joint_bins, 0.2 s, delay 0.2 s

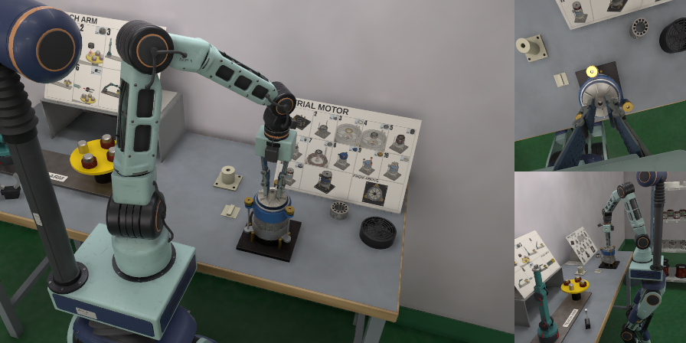R joints -12 14 -54 119 15 53 -51, 343 -232 192, 0 0 -100, 1 -100 0, 23. Torso joints 384. Base. Camera -639 -455 1057, 75 21 -63, 29 -96 3

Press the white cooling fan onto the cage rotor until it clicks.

128 128 128 128 128 128 128 22 128 128 128 128
